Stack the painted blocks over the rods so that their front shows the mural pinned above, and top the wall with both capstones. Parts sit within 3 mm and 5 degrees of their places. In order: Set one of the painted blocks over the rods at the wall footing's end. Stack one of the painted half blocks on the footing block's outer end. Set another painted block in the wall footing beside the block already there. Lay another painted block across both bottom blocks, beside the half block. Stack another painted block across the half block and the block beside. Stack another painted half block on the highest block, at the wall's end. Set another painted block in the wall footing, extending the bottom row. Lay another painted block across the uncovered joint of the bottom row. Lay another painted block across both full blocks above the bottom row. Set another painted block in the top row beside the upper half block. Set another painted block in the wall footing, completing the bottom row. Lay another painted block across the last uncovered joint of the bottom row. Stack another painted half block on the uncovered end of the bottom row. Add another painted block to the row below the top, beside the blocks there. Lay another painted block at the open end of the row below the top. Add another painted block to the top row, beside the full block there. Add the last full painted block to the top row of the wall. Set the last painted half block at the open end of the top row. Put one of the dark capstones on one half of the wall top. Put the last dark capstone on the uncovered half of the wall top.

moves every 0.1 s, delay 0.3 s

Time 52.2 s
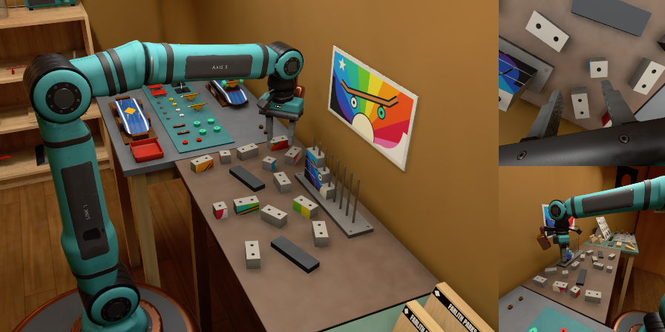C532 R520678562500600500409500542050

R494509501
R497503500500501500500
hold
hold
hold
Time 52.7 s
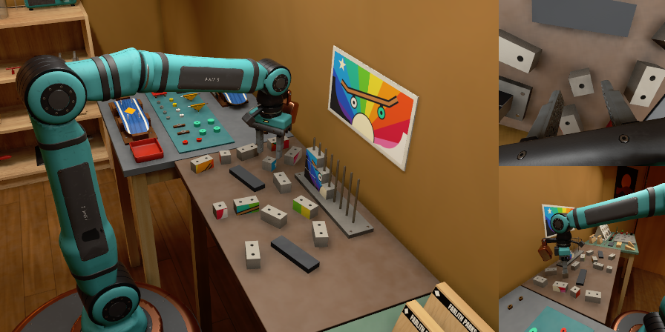C532 R514688565500600500415500553050

R500508499
R500517499
R500522499
R499520500
R499514499
R499508500
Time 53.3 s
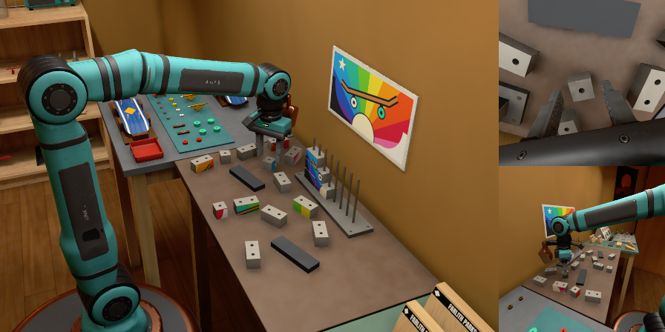C532 R514692564500600500416500554050

hold
hold
R499499499500500500460
R499499499500500500460
R499499499500500500460
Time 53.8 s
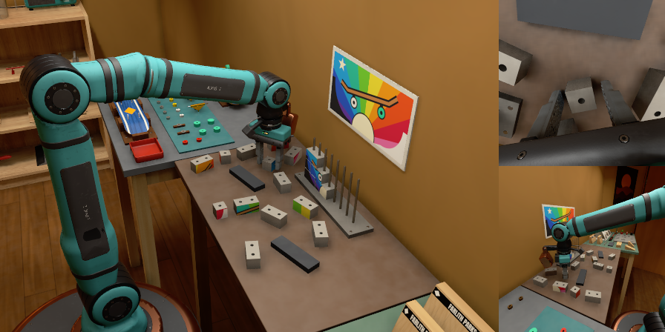C532 R514697565500600500416500553050

R500499500500500500490
R500499500500500500490
R500499500500500500490
R499499499
hold
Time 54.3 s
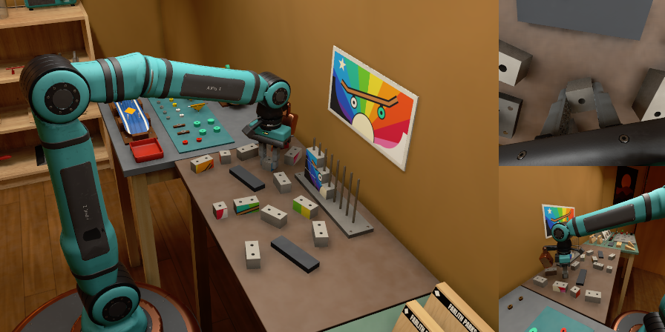C532 R514697564500600500416500553029

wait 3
R500494499500502500500
R501487499500506500500
R503478497500516500500
R506472494500526500500
R508468491500535500500
R510465490500539499500
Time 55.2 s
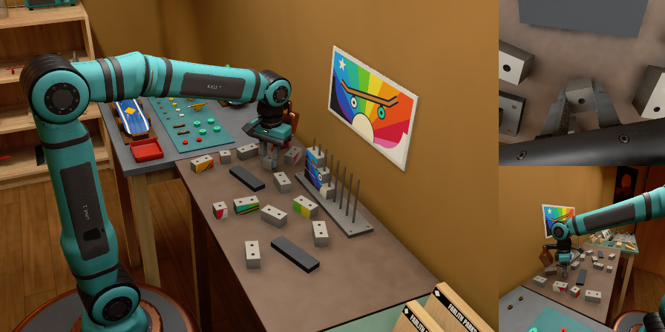C532 R514695564500600500418500557029

R511465489500541499500
R512465489500541499500
R513466488500541500500
R514467488500541500500
R516468488500541500500
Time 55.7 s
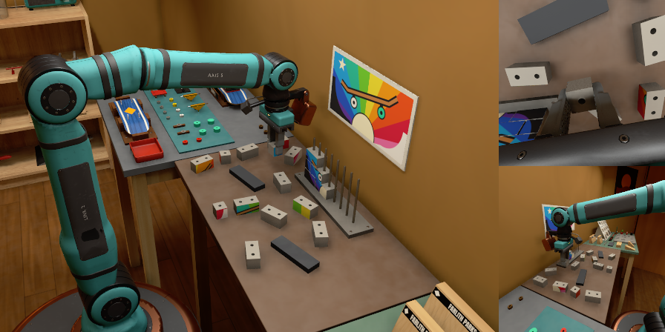C532 R518681561500600500459500591029

R517470487500541500500
R518473487500541500500
R519475487499541500500
R521478487499541500500
R522481488500541500500
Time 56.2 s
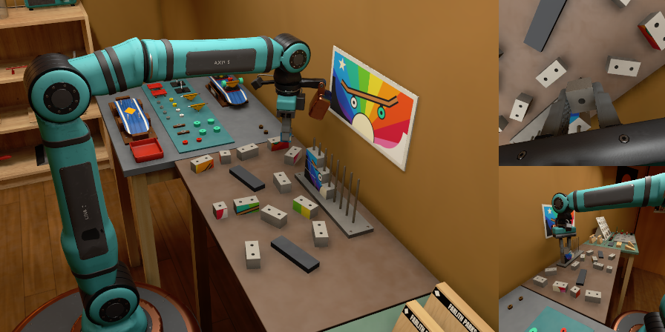C532 R525667555500600501521499598029

R523485488500540500500
R524489489500538500500
R522494491500533500500
R519498493500527500500
R514501495500519500500
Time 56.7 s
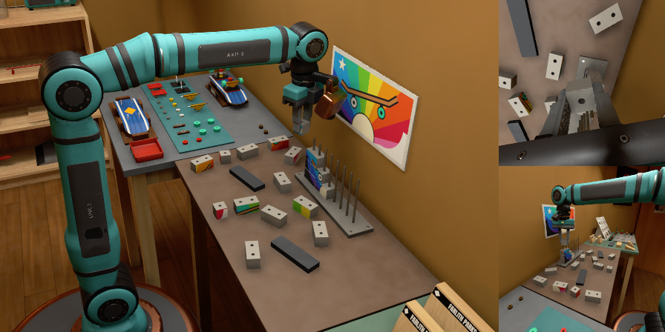C532 R535659550500600500574500567029

R509501497499513500500
hold
R501500499
hold
hold
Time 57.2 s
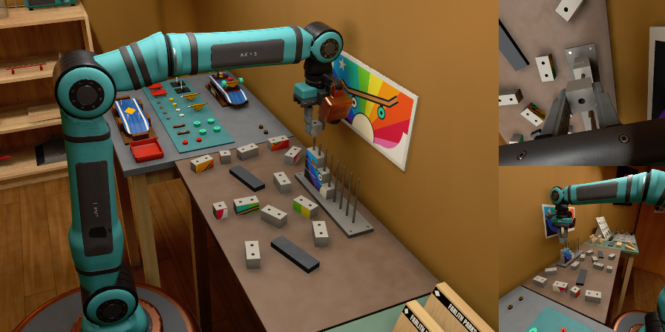C532 R543659547500600500592500539029

R499504500
R499510500
R499513500
R499513500
R499513500
R499515500
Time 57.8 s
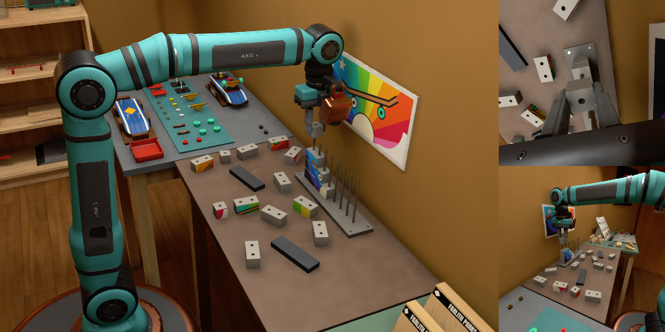C532 R543661547500600499593500538029

R499517500
R499518499
R499513499
R499508499
R499502500
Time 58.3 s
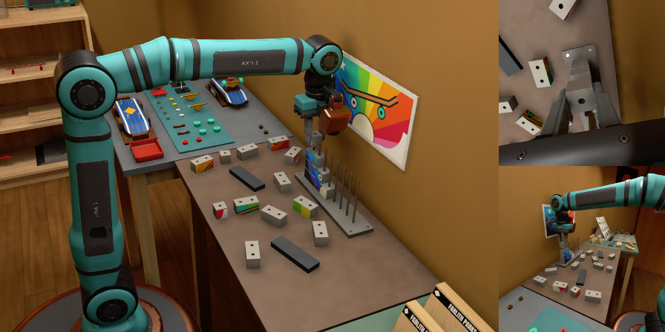C532 R543668547500600499593501538029

R499500500500500500521
hold
hold
hold
hold
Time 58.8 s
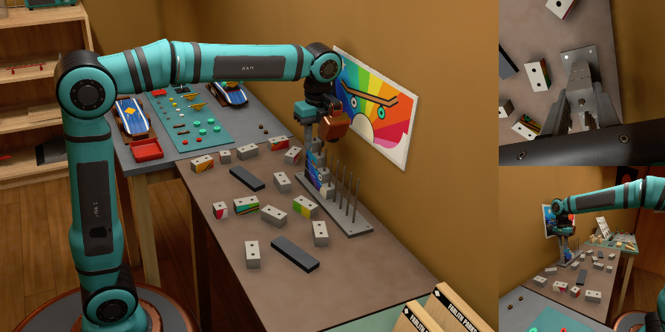C532 R543672547500600500593500538037

hold
R499490500
R499482500500499499500
R497471502499489499500
R494468505498478498500
R486474510497467498500
R477486514497462497500
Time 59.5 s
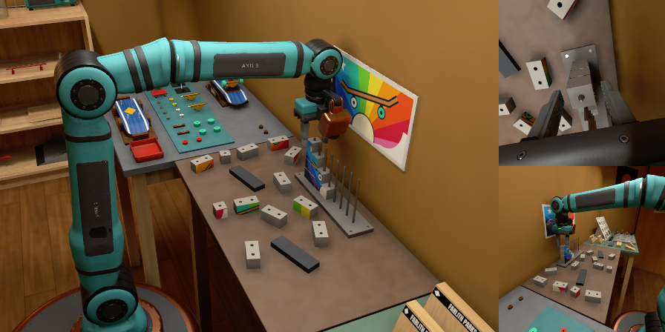C532 R543668547500600499592500539050

R468499518497460497500
R462508520497460496500
R459516523497461496500
R456520525498462496500
R455524527499463496500
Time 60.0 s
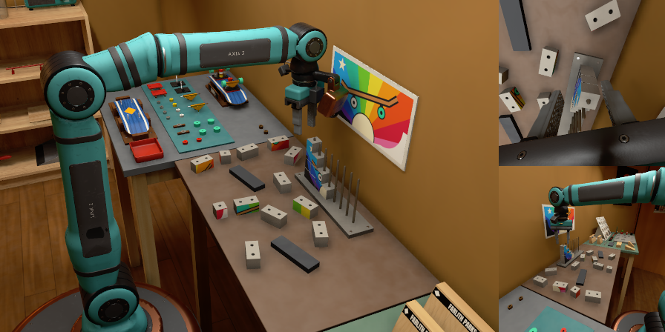C532 R535661553505600496561500579050

R455527528500463496500
R456529529501463496500
R458530530501464496500
R460530531501465496500
R464528531502467496500
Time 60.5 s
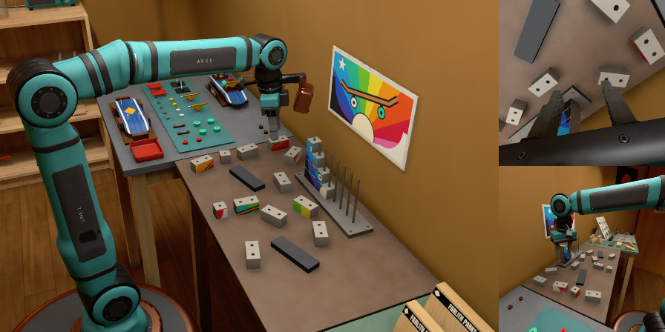C532 R516672564513599498508501600050

R471525528502470497500
R478520524502475498500
R487514518502482499500
R493509512502489499500
R497504506501494499500
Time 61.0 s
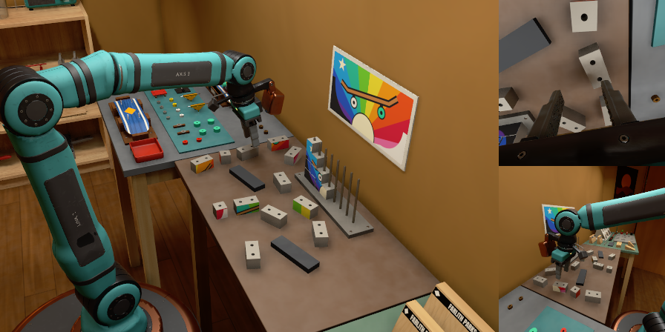C532 R501684577518598507458501591050

R498501502
hold
hold
hold
R499507499
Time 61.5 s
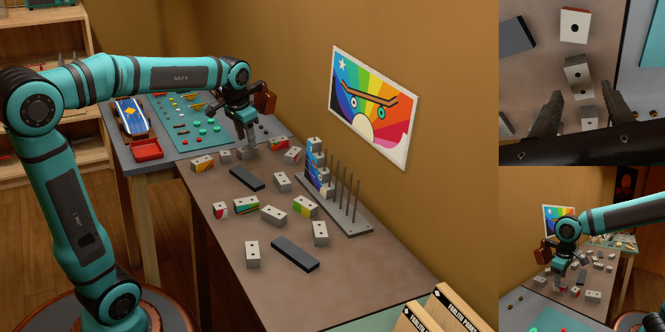C532 R498688582518598511446500584050

R499514499
R499517499
R500513499
R500507499
hold
hold
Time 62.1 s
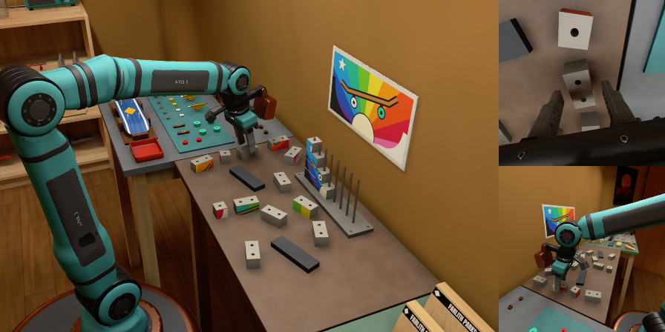C532 R498692582518598511446500584050

R499499499500500500460
R499499499500500500460
R499499499500500500460
R499499500500500500490
R499499500500500500490
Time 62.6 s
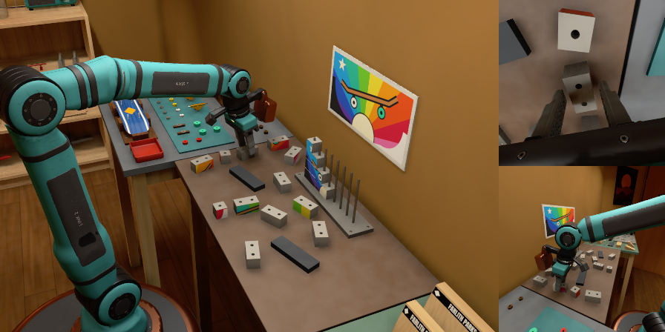C532 R498694581518598511446500584033

R499499500500500500490
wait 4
R501492497500498500500
R504483492500496500500
R512471480500490500500
R520462468501483500500
R528458458500477500500
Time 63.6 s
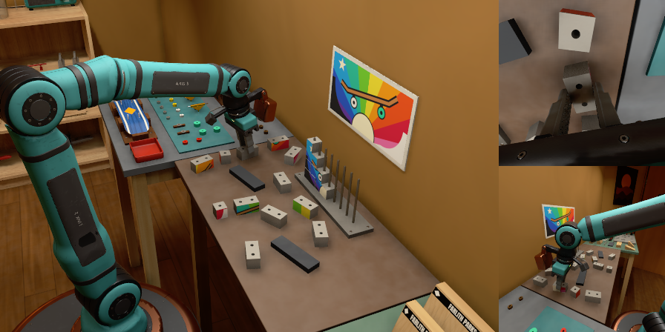C532 R499693581517598511445500583029

R532458453500474500500
R535460451500473500500
R536462450500472500500
R538465449499472500500
R539467449499471500500
